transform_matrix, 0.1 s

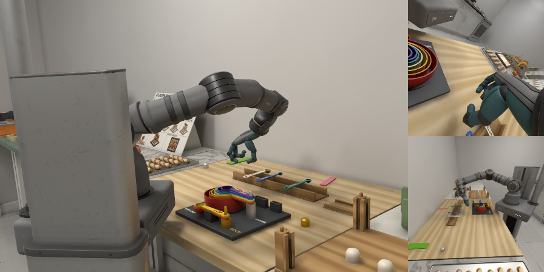R 390 -272 101, -5 1 -100, 30 96 -1, 17, tips 14 18 91, 14 60 92, 6 36 62. Base. Camera -895 -378 444, 97 17 -19, 16 -99 -6
matrix: -0.954 0.296 -0.049 0.390 0.296 0.955 0.009 -0.272 0.050 -0.006 -0.999 0.101; gripper: 0.017; thumb: 0.014 0.018 0.091; index: 0.014 0.060 0.092; middle: 0.006 0.036 0.062
base: 0.000 0.000 0.000

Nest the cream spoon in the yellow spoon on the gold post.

matrix: -0.846 0.534 -0.022 0.454 0.533 0.846 0.007 -0.285 0.022 -0.005 -1.000 0.078; middle: 0.006 0.036 0.063
